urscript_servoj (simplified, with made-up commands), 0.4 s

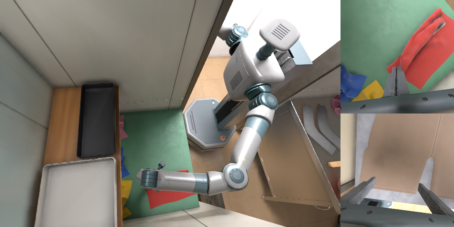R joints 93 51 -83 124 97 -97 74, 492 -239 930, 0 0 -100, 0 -100 0, 128. L joints 96 53 -101 66 96 -86 -116, 689 525 863, -1 1 -100, -78 62 1, 2. Torso joints 612. Base. Camera 697 551 1850, -16 -38 -91, -98 14 12
right: servoj([1.6281, 0.8889, -1.4514, 2.1711, 1.6919, -1.6850, 1.2915])
right: rq_move(0)
left: servoj([1.6717, 0.9292, -1.7699, 1.1566, 1.6668, -1.4923, -2.0216])
left: rq_move(251)
set_torso([0.612])
set_base([0.000, 0.000, 0.0000])

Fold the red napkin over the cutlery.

left: servoj([1.6420, 0.9473, -1.7586, 1.1069, 1.6641, -1.4782, -2.1865])
left: rq_move(249)
